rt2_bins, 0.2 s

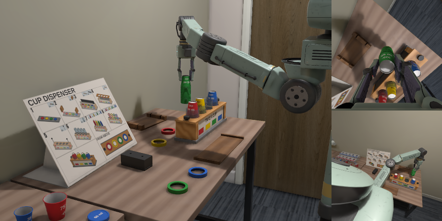R 773 -355 214, 0 0 -100, -83 -56 0, 39. Base. Camera 125 1189 507, 42 -87 -26, -90 -44 -1

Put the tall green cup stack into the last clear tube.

0 103 138 156 134 128 90 174 128 128 128
